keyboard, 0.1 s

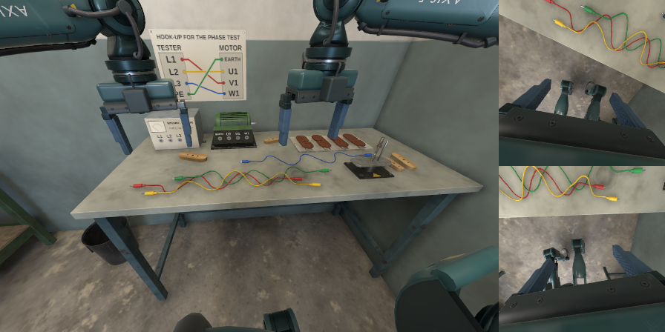R 127 142 328, 0 100 0, 96 0 28, 110. L -192 158 320, 0 100 0, 96 0 28, 110. Base. Head -16 34. Camera 394, 0 56 83, 100 0 0

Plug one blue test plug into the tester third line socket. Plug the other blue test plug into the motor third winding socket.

B 27 -6 -1.2
